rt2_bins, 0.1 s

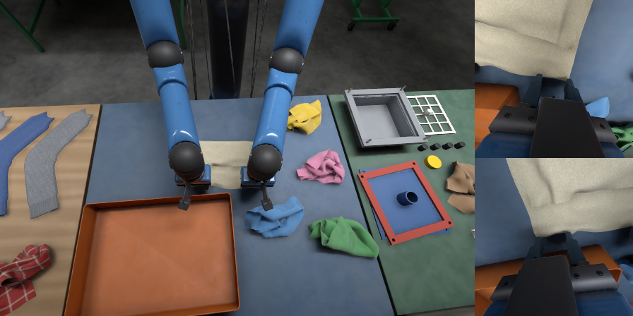R 553 -80 30, 0 0 -100, -5 100 0, 46. L 552 100 29, -1 0 -100, -2 100 0, 46. Base. Camera 738 10 704, -39 5 -92, 0 100 6

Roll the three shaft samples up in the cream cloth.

0 129 127 125 128 128 131 131 129 128 125 128 128 128 129 128 128 128
